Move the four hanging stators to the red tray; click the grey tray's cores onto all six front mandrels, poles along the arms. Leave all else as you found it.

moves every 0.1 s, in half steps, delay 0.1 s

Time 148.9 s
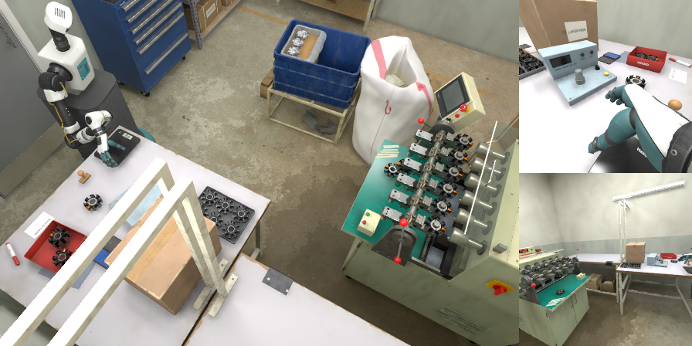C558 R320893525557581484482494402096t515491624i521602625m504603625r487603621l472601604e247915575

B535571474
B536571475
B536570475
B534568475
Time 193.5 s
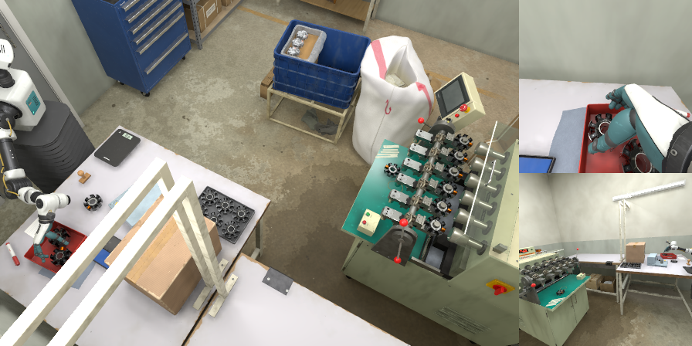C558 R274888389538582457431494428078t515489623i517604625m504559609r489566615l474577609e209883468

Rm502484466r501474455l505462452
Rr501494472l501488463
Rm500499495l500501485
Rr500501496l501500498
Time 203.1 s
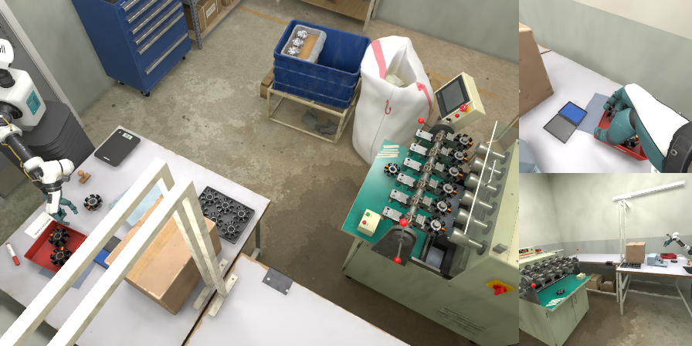C558 R300857420537592485471496404026t515518624i515575625m506543575r490540566l479539560e243872482

R551432560507474509500
R549436558505474510500
R545440554505476508500
R534452543504480506500
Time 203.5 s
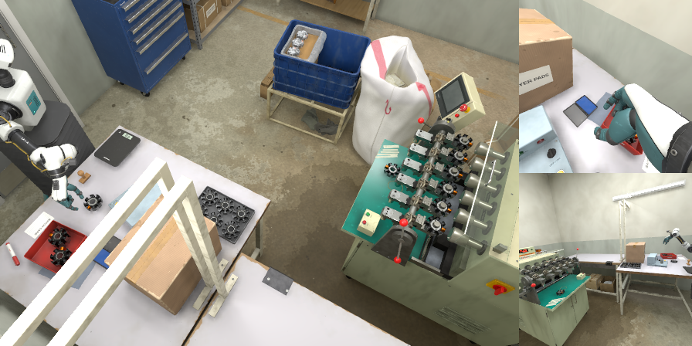C558 R310845431532594495489498401025t515519624i515575625m506543575r490540566l479539560e255860491

R525466530502486504500
R511482515
R502490506500498500500
hold
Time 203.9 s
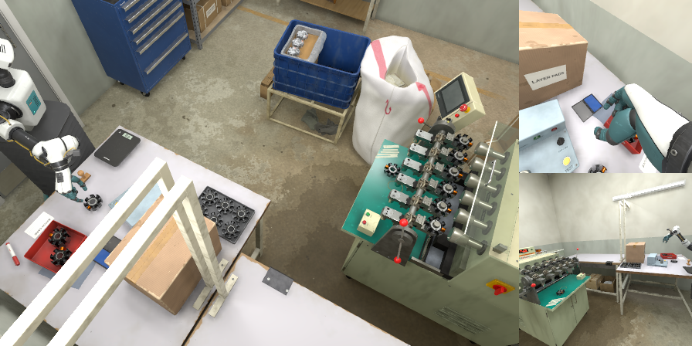C558 R313841435531595498495500400025t515519624i515575625m506543575r490540566l479539560e258855493

hold
hold
B501502500
B503506498
B506513496
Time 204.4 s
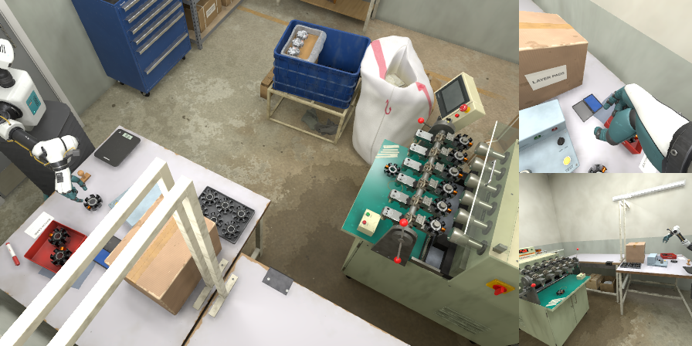C558 R313841435531595498495500400025t515519624i515575625m506543575r490540566l479539560e258855494

B510521493
B513528492
B516534490
B519540488
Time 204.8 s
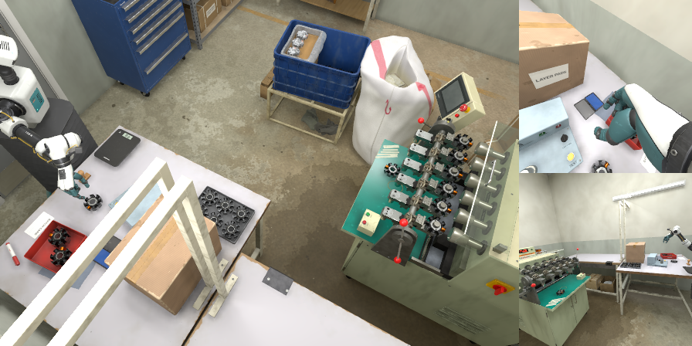C558 R316840441531595498493500400025t515519624i515575625m506543575r490540566l479539560e263855503

B523547485
B525551484
R498498502 B528556483
B529560482
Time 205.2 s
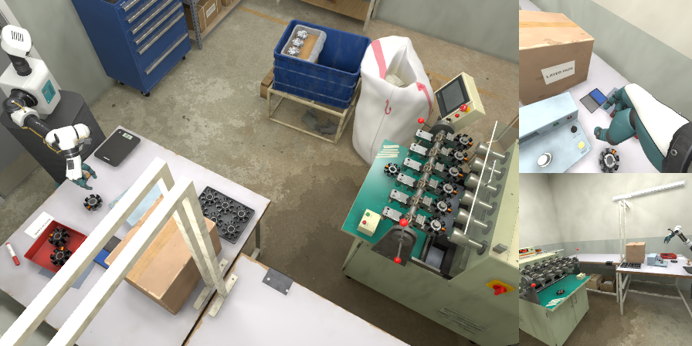C558 R322841454531595496489500401025t515519624i515575625m506543575r490540566l479539560e272855518

B531564480
B532566480
B532566480
B533567479
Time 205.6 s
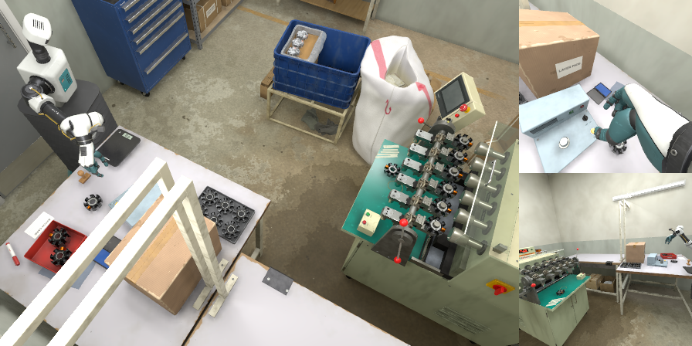C558 R331841471531595495484500401025t515519624i515575625m506543575r490540566l479539560e285855538

B533567479
B533568479
B532566480
B531564481
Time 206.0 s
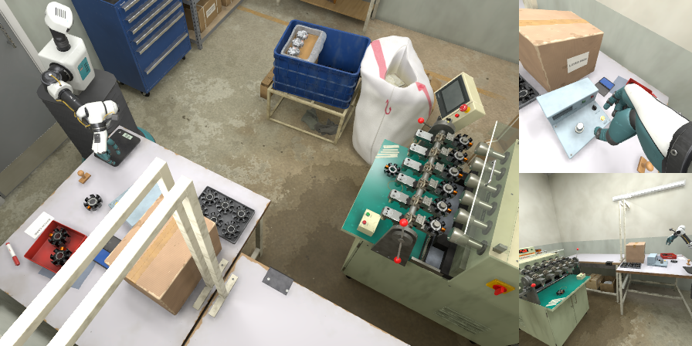C558 R341841487530595493478500403025t515519624i515575625m506543575r490540566l479539560e299855557

B530561481
B528556482
B526553484
B523548486
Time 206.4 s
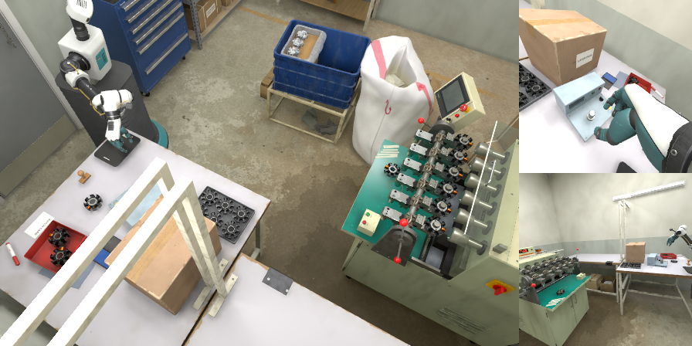C558 R351841501530595491472500404025t515519624i515575625m506543575r490540566l479539560e312855572

B520542487
B517536489
B514530491
B511522493
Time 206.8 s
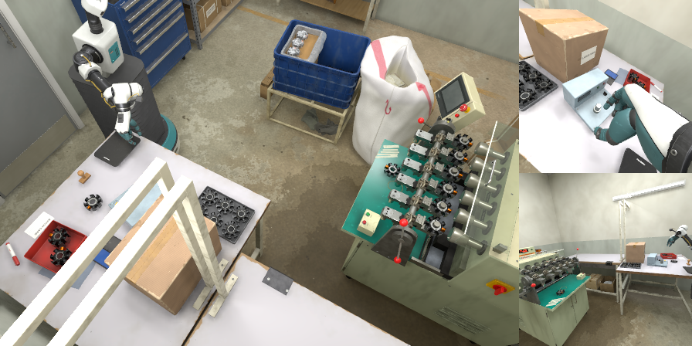C558 R359841511529595490469500405025t515519624i515575625m506543575r490540566l479539560e321855583

B508515495
B504509497
B502503499
B503500500
